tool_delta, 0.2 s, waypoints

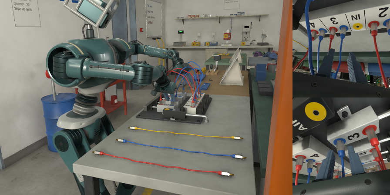R 127 379 1366, 33 83 44, -81 1 59, 28. L 254 307 1473, 43 74 -51, 77 -1 63, 28. Base. Camera 469, -1 26 97, 100 3 0

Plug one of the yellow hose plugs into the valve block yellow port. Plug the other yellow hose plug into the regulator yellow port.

R501500501500500500503 L500500500
